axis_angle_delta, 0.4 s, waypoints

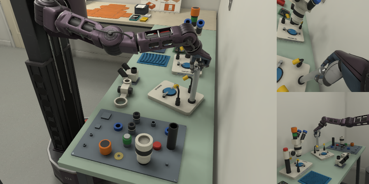R 683 -76 186, 0 0 -100, 70 71 0, 16, tips 14 19 104, 12 57 106, 5 37 59, -8 34 53, -18 34 48. Base. Camera 672 -918 651, -23 78 -59, 96 28 0

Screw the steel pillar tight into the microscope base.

position: 0.0 0.0 0.0; gripper: 0.6; thumb: -1.6 0.8 0.0; index: 1.5 -0.7 0.0; middle: 0.0 0.0 0.0; ring: 0.0 0.0 -0.1; little: 0.0 0.0 0.0
base: 0.0 0.0 0.0
